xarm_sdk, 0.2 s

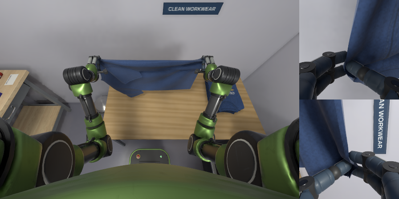R 621 -316 502, 98 0 -19, 19 0 98, 0, tips 0 -5 141, 12 7 144, -12 8 145. L 618 300 503, 98 0 -20, -20 0 -98, 0, tips 0 4 140, 12 -9 146, -12 -9 145. Base. Head 0 62. Camera 98 0 1003, 47 0 -88, 0 -100 0
right.set_servo_cartesian([621.0, -316.5, 502.2, 101.1, 0.0, 90.0])
right.set_gripper_position(0)
right.move_thumb(0.0, -5.3, 141.4)
right.move_index(11.5, 7.0, 144.4)
right.move_middle(-11.5, 8.1, 144.8)
left.set_servo_cartesian([618.1, 300.0, 502.9, -101.3, -0.1, -89.8])
left.set_gripper_position(0)
left.move_thumb(0.0, 4.5, 140.2)
left.move_index(11.5, -8.8, 145.7)
left.move_middle(-11.5, -8.9, 145.0)
base.move(0.0, 0.0, 0.0)
head.move(0.0, 62.1)

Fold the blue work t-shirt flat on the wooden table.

right.set_servo_cartesian([600.3, -316.5, 509.9, 98.7, 0.0, 90.0])
right.move_thumb(0.0, 17.0, 126.8)
right.move_index(11.5, -13.1, 134.0)
right.move_middle(-11.5, -13.1, 133.4)
left.set_servo_cartesian([597.4, 299.9, 510.6, -98.9, -0.2, -89.8])
left.move_thumb(0.0, -16.7, 126.4)
left.move_index(11.5, 12.3, 134.0)
left.move_middle(-11.5, 13.0, 133.1)
head.move(-0.1, 62.0)
